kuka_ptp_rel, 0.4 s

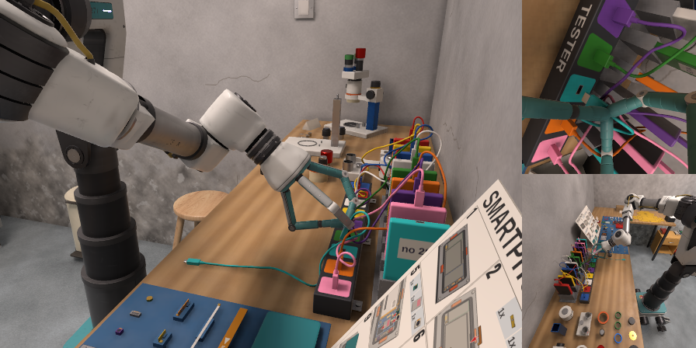R joints 85 50 -122 125 8 -68 112, 625 -159 75, 76 0 -65, 65 -8 76, 0, tips 0 -6 163, 6 1 168, -7 1 168. Torso joints 373. Base. Camera 611 -766 409, -23 90 -36, 97 25 -1

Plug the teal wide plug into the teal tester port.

PTP_REL {A1 -0.34, A2 -0.24, A3 -0.02, A4 -0.37, A5 -0.31, A6 -0.32, A7 0.02}
